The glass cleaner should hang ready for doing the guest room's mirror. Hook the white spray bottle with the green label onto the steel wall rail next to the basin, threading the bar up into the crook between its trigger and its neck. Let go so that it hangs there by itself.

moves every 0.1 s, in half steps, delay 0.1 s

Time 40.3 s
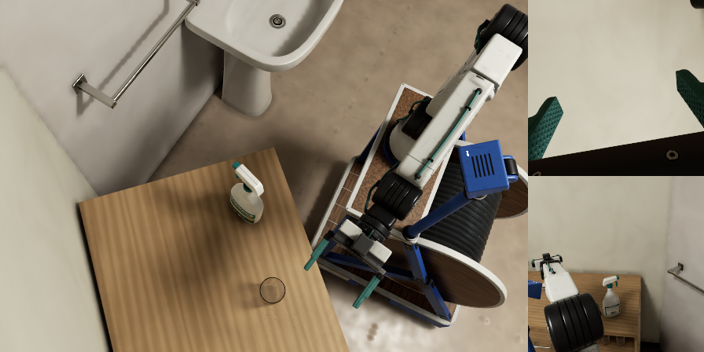C570 R558756283442522422580496440110

hold
R493488497501500509500
R482470492501502524500
R468454493503506538500
R457444499508512547500
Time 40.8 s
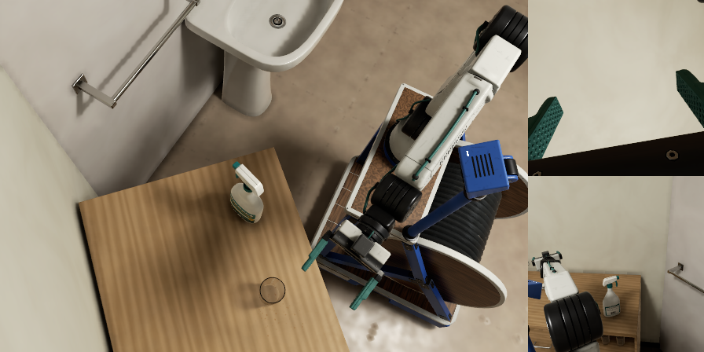C570 R555752281439515423579506439110

R449446507514520549500
R445452516516526548500
R443460526522530544500
R442468534528534540500
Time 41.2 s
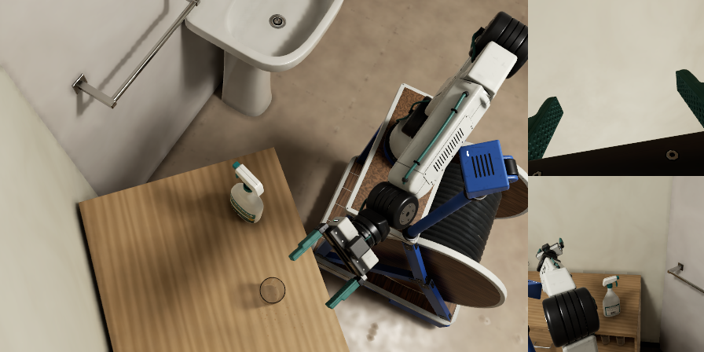C570 R544741284425499434560539430110

R443480541533540534500
R445492548539542525500
R448504552544542519500
R452512556549542512500
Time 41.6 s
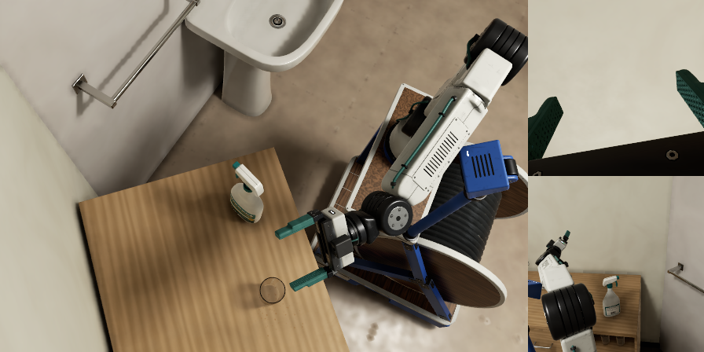C570 R531737293409494458527569433110

R459526554553542503500
R467532558554538497500
R474540556555534489500
R481544555557532483500
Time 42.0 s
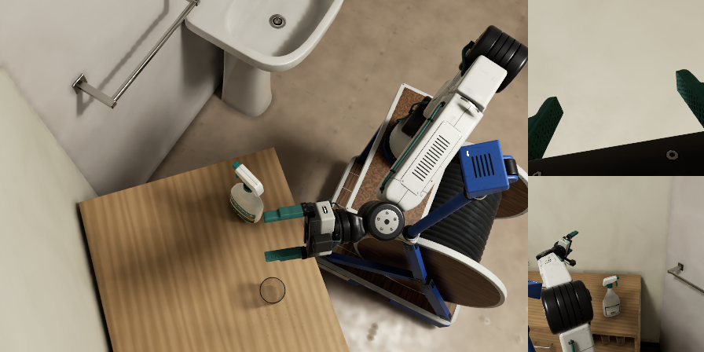C570 R523743306401505486510591460110

R490550550558526477500
R494554550556522472490
R500558546555516467500
R505558544554512464479
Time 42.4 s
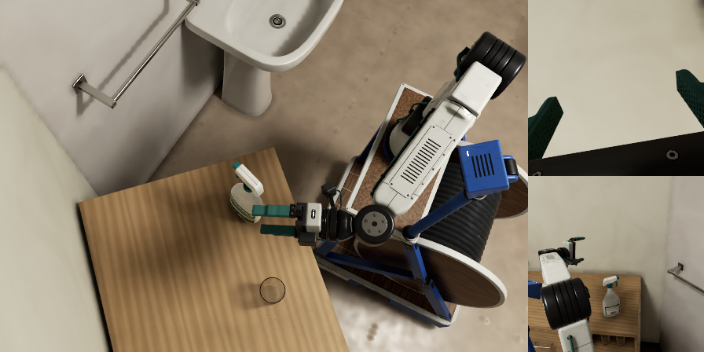C570 R521755317404524511524597499110

R511558541552508459500
R515560537549504456490
R519558536546500452500
R523558534545496450490
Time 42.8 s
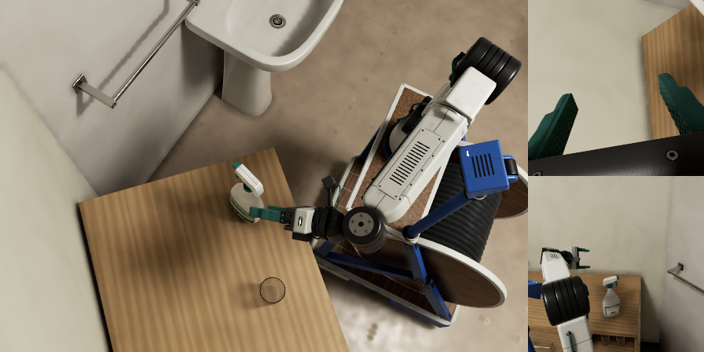C570 R523766325413543526549582528079

R526558531542492448500
R529558530538488447500
R528554531535484443500
R526554531531480442500
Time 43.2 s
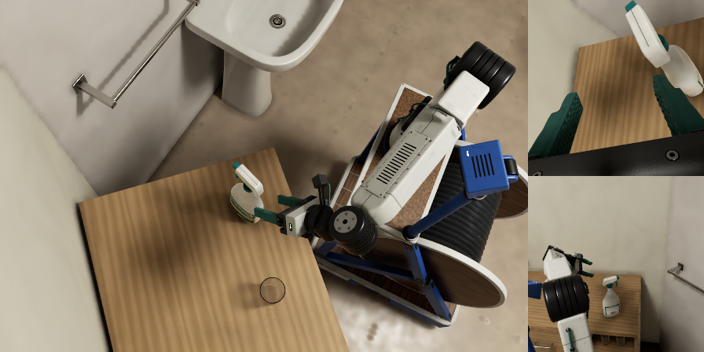C570 R529781333435565540573539556069

R521548528526480448500
R512536527517484460500
R507522518509490473500
R503510508
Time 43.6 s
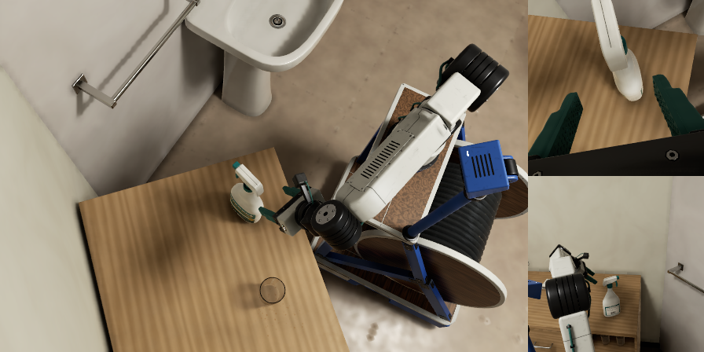C570 R533790339455577544572502569069

R500502500501498498500
hold
hold
R492506509
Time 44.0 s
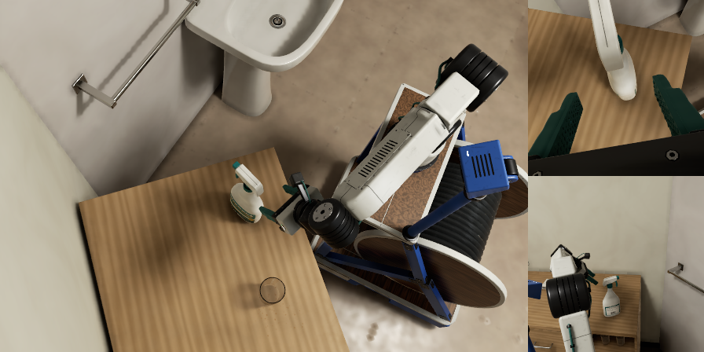C570 R533790339456578545571500570069

R477516523
R464526533
R459530539
R459528539
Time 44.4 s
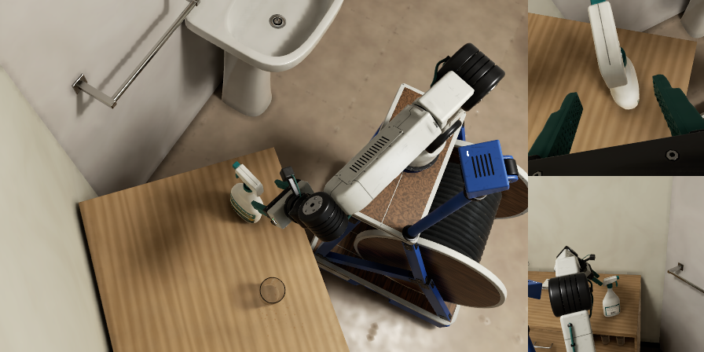C570 R527795345456578545571500570069

R465526537500502500486
R473520528
R481512520
R489506511
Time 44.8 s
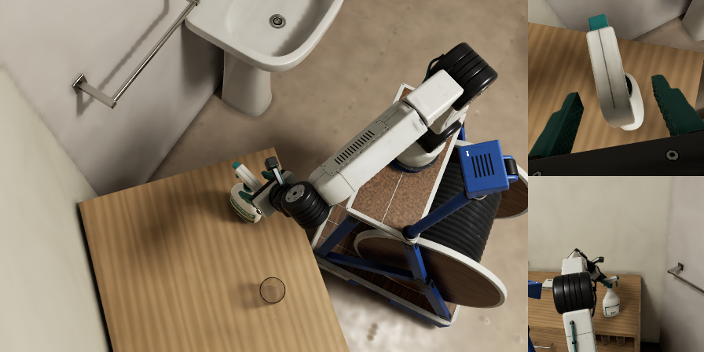C570 R521800352457578545572499570067

R496504505
hold
R500500500500500500460
R501498498500500500460
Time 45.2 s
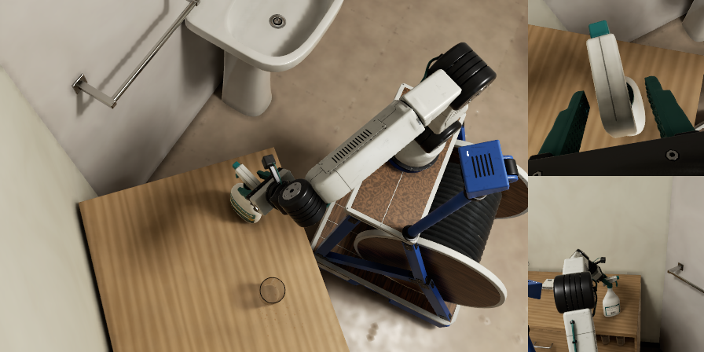C570 R519801353457578545572500570040

R500498500500500500475
hold
hold
R500492500
R500484500
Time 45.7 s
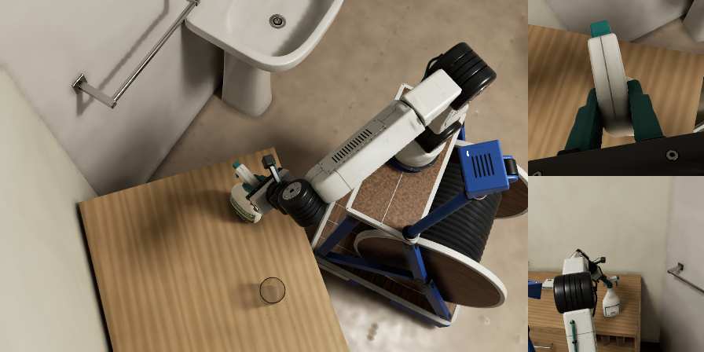C570 R519801353457578545572500570024

R503468499
R503452499
R501444498
R500446500
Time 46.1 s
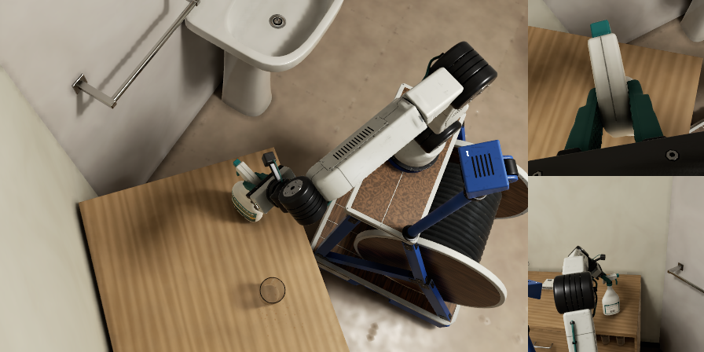C570 R519795353457579545572499570024

R500462500
hold
R501494498501500503500
hold
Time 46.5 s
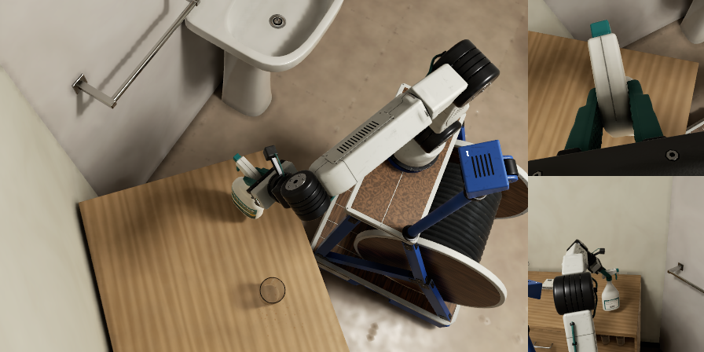C570 R519788353457578545572500570024

hold
R493492517500498500500
R482486542502494501500
R475480570502494501500
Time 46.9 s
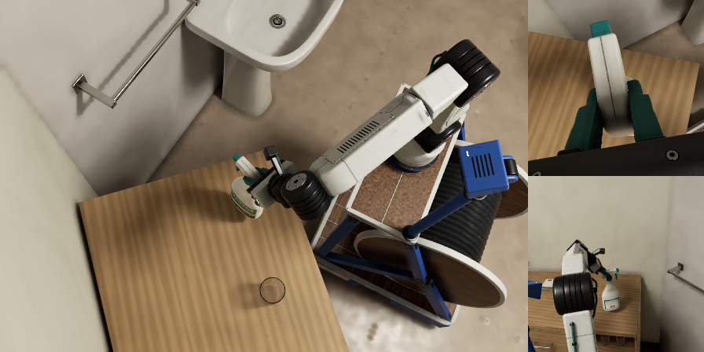C570 R519788354456578544571500570024

R469480587502492501500
R465482598500492500500
R465488598500492500500
R465494598500492500500
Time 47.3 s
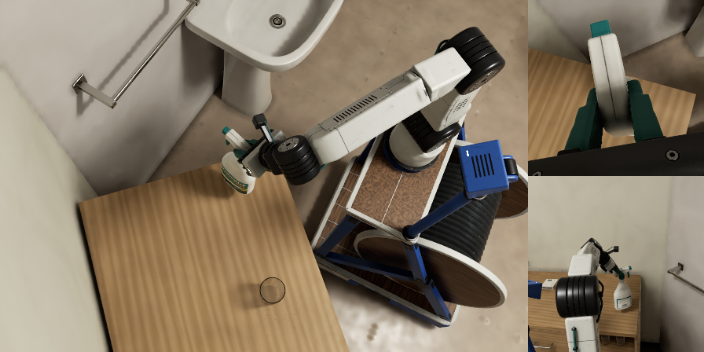C570 R512785372454578542567500574024

R465500598502490501500
R465508598502492501500
R465512598500492500500
R464520595501492498500
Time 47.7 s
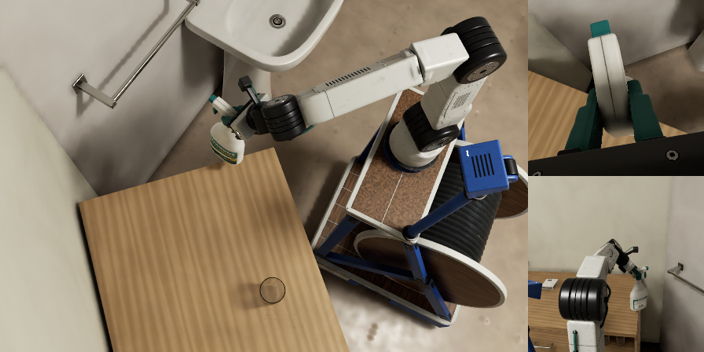C570 R503786394450578539562500579024

R463524593500492500500
R460530589500492500500
R458534589501492498500
R455540585503494499500
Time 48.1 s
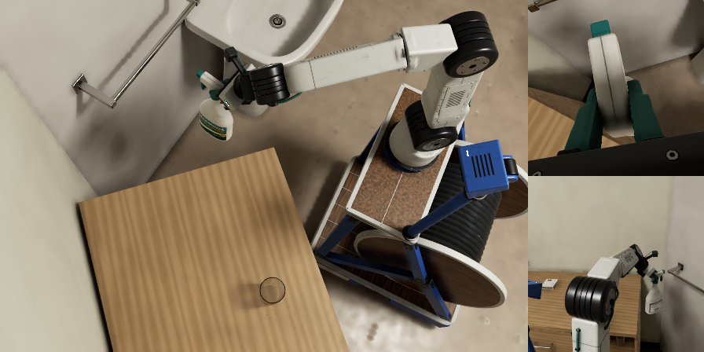C570 R495792415448578535557501582024

R454544583500494500500
R459540570500494500500
R466532553501496498500
R479518528
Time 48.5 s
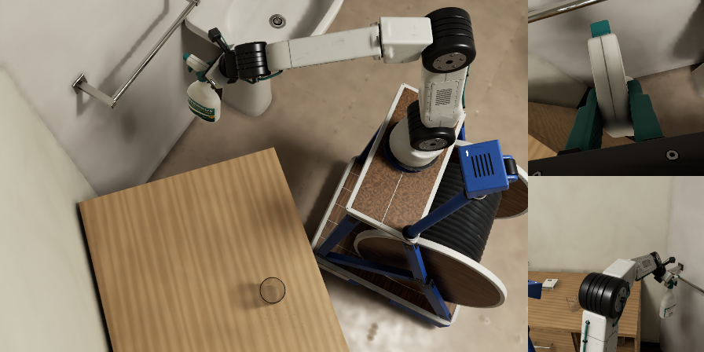C570 R485802433446578533552501585024

R492506509500498500500
hold
hold
hold
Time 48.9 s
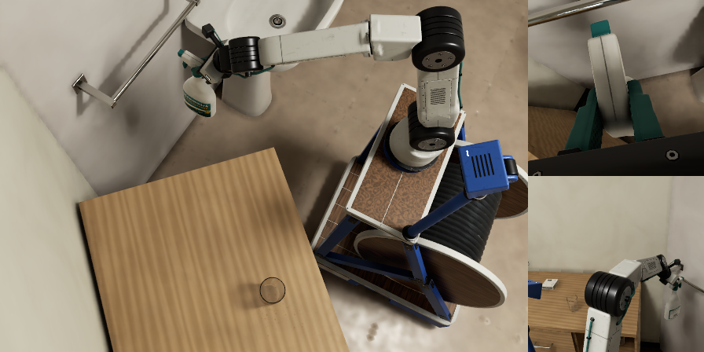C570 R482805437447578532551500586024

hold
R478498510
R453502523
R435508535
R432506538
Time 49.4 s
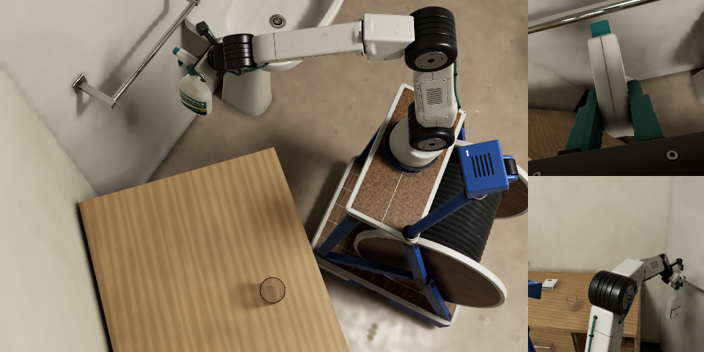C570 R477806440447578532551500586024

R431508540
R434506537501498503500
R444504530
R457504525
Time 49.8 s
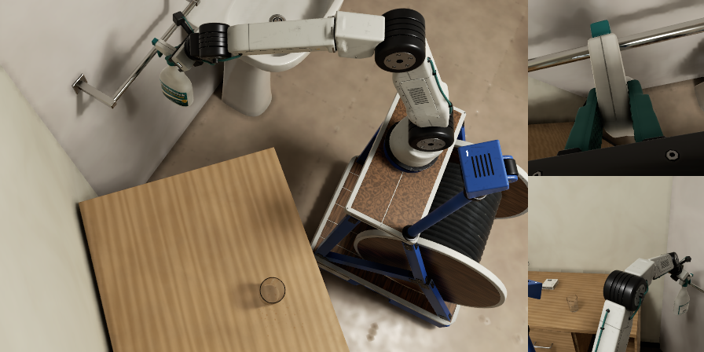C570 R462808448446578532551500586024

R471504516500500500500
R482508512
R494512504
R500514500
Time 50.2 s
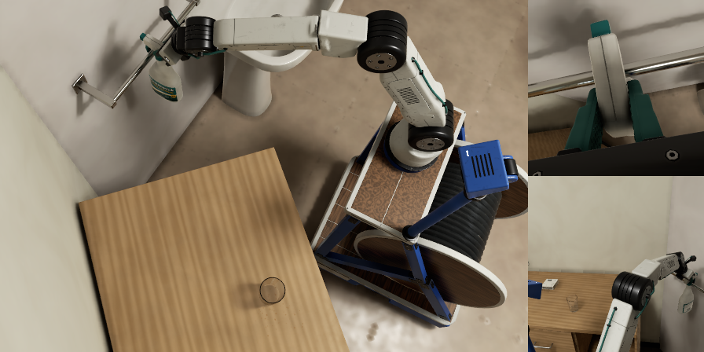C570 R454811452446578531550500586024

R503518499501500503500
R503524499501500503500
R503524499503500503500
R503520499505500504500
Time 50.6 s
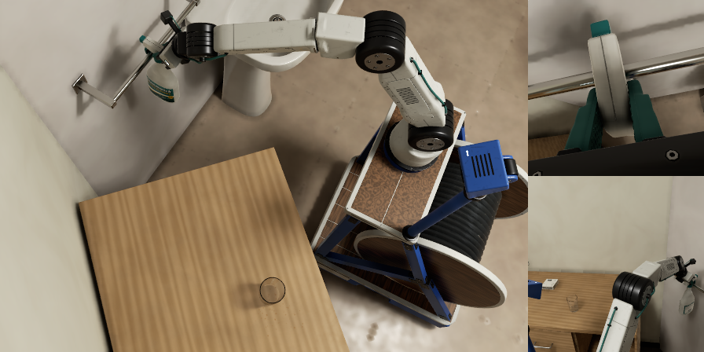C570 R453815453443576533551501586024

R503516499505500509500
R503512497505500509500
R503504497502500505500
hold
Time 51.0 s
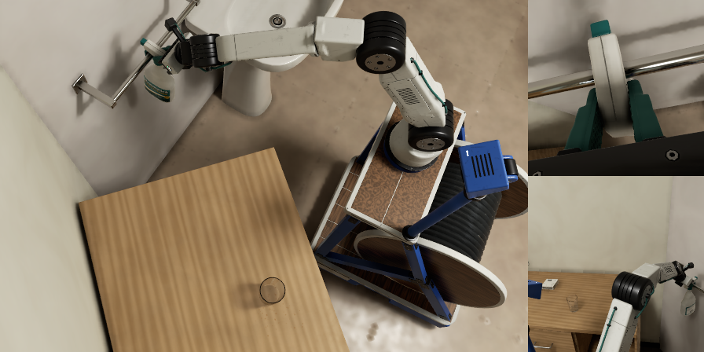C570 R453819453439571536551500586024

hold
hold
R503504497501500498537
hold
